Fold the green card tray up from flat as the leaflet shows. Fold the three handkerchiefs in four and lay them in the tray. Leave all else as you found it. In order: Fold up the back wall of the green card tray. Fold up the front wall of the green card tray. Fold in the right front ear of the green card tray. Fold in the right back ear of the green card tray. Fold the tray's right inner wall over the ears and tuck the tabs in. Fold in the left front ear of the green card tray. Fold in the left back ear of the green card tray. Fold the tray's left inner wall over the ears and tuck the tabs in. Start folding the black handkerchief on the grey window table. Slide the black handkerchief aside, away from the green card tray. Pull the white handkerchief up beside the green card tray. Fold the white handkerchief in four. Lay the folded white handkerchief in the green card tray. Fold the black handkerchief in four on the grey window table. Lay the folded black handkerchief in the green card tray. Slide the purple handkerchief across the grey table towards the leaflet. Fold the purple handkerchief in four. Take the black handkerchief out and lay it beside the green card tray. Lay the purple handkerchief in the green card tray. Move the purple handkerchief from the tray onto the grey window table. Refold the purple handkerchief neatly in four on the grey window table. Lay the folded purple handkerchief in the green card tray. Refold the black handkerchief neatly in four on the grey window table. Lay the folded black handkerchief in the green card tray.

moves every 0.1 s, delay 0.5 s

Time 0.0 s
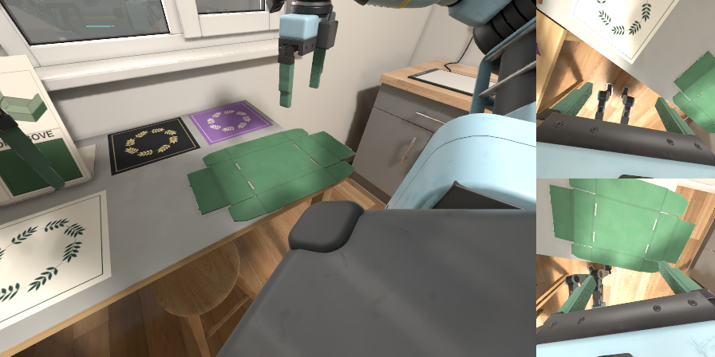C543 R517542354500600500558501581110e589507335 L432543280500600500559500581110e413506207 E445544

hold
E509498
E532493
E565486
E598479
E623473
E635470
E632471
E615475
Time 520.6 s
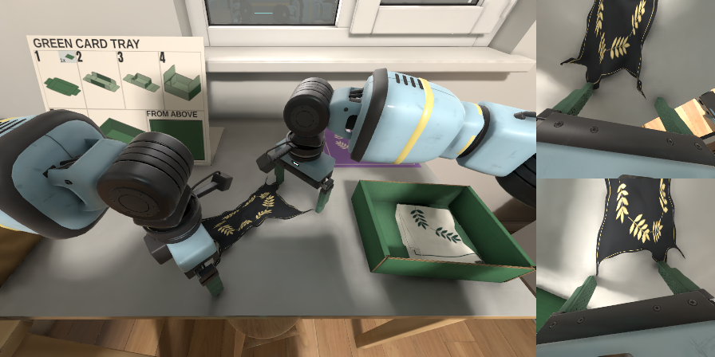C546 R517593326502600501429501570108e585539293 L470593286500600499565499424108e393540285 E500546

R488507511499486498500 L511506496497488497500
R487507510498487498500 L512506496497488498500
R489507509499489497500 L511506497497489498500
R492507507499491497500 L508505498497492497500
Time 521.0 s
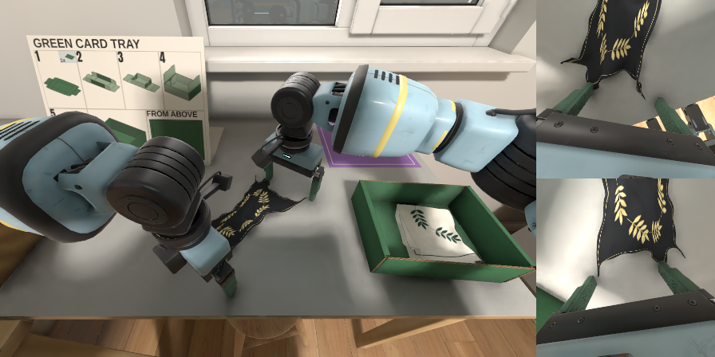C546 R512593332502600501417501555108e578539294 L474593284500600499578499438108e396540287 E500546

R495508504499494498500 L505505498497495497500
hold
hold
hold
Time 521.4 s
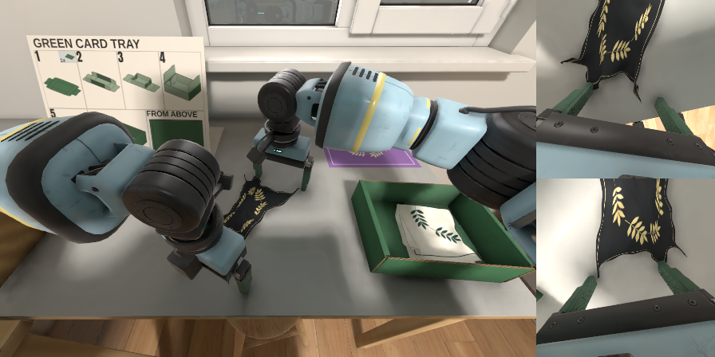C546 R508593337502600502408501539108e571540295 L478593283501600499587499451108e401540289 E500546

R500505500 L501497499
R501503500 L501489499498501498496
R501500500 L500483503499503498500
R501497500 L498482507499507499492
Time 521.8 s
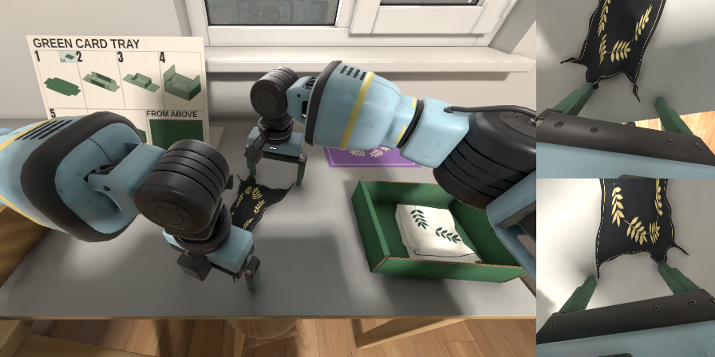C546 R504593339501600502404501529108e568540296 L480593283501600499592499460108e403540290 E500546

R500494500 L496487511500512499500
R500492500 L495492513500516499495
R501492499 L494496515500518500500e494496497
R502494499 L494497516500518500494e497498498
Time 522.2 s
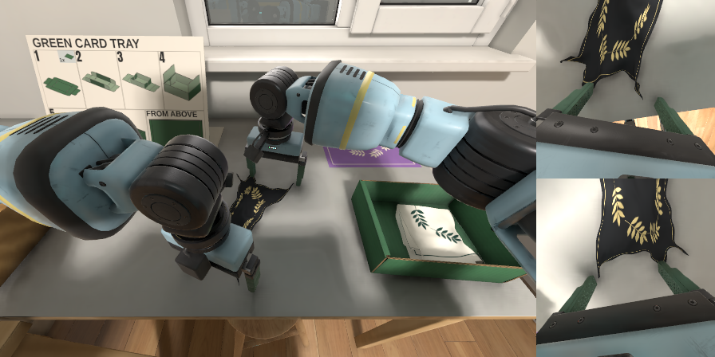C546 R504592339502600502404501529108e567540296 L481591282502600498591497459107e402539289 E500546

R503495500 L494498516500517500500e495500498
R503497500500500500494 L493499515500517500495
R503496499500501500500 L493497516501518500500
R503497498499502500494 L494497515501518500494
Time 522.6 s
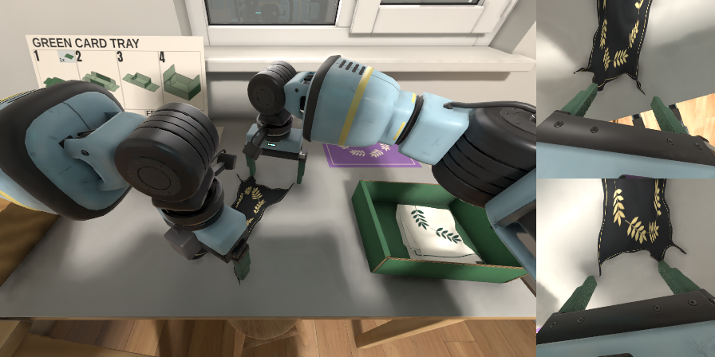C546 R504590339503600501404503529108e567539295 L479585286503600497583496445094e401537288 E500546

R503496499499502500500 L494498515500518500500
R503496499500502500493 L494498516500518500495
R503497499500503500500 L494498516501518500500
R504497499500503500494 L494498515501518500494
